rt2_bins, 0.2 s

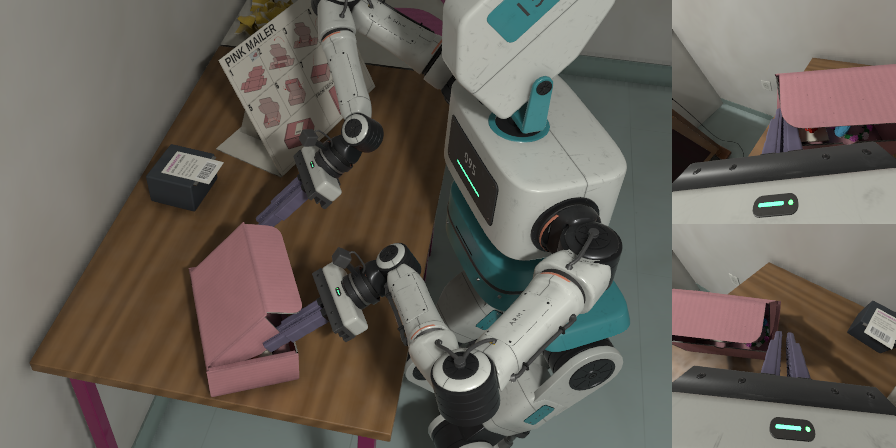R 489 -142 147, 74 1 -67, -2 -100 -4, 9. L 534 109 106, 87 0 -50, 3 -100 5, 2. Base. Camera 657 975 1247, -19 -69 -70, -96 27 0

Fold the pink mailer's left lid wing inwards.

0 131 125 147 133 130 176 236 128 128 128 128 128 128 255 128 128 128
